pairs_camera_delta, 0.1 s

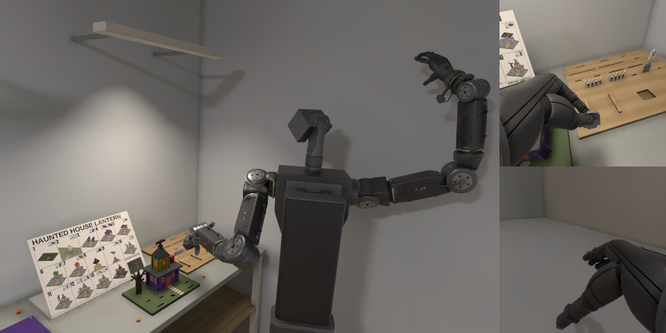R 630 -350 1133, -16 -16 97, -40 -89 -21, 81, tips 13 -10 103, 18 89 104, 3 90 105, -11 90 102, -24 88 86. L -245 372 1427, 19 74 65, 86 18 -47, 0, tips 12 -34 105, 13 -46 106, 6 -37 56, -8 -35 50, -18 -34 45. Base. Camera 818, 6 -98 -21

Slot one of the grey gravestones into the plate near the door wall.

R: position x=+0 y=+0 z=+0 rotation rx=-0.1 ry=+0.0 rz=-0.1 index index_x=+0 index_y=+0 index_z=+0 middle middle_x=+0 middle_y=+0 middle_z=+0 ring ring_x=+0 ring_y=+0 ring_z=+0 little little_x=+0 little_y=+0 little_z=+0 | L: position x=-24 y=+9 z=-67 grip=+1 thumb thumb_x=+1 thumb_y=-9 thumb_z=-2 index index_x=+2 index_y=+8 index_z=-3 middle middle_x=+0 middle_y=+0 middle_z=+0 ring ring_x=+0 ring_y=+0 ring_z=+0 little little_x=+0 little_y=+0 little_z=+0 | base forward=+0 left=+0 turn_left=+0.0
